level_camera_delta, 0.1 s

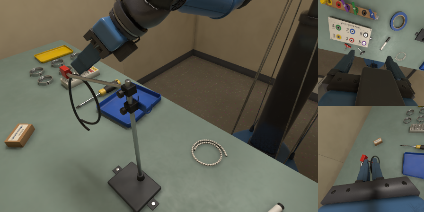R -160 210 378, -77 64 5, 23 21 95, 12. L 305 198 71, 0 100 0, -78 0 63, 94. Camera 530, -1 65 76, 100 1 0

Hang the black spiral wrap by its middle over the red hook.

R514491512500500500516 L500500500
